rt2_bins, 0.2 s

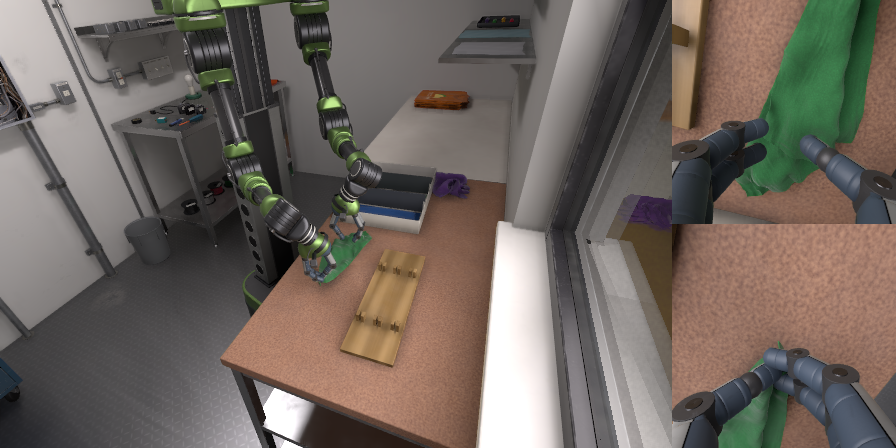R 592 -323 58, 0 1 -100, -64 -76 -1, 0, tips 0 -10 141, 12 -7 142, -12 -3 144. L 543 -132 73, 7 -2 -100, -86 -51 -5, 26, tips 0 22 146, 12 -21 147, -12 -22 147. Base. Camera 1183 -817 768, -59 58 -57, 73 68 -6

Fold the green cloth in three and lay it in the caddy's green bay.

0 128 128 128 128 128 128 254 128 128 128 128 128 128 128 128 128 127 128 116 130 132 126 202 128 128 128 128 128 128 128 128 128 128 128 128
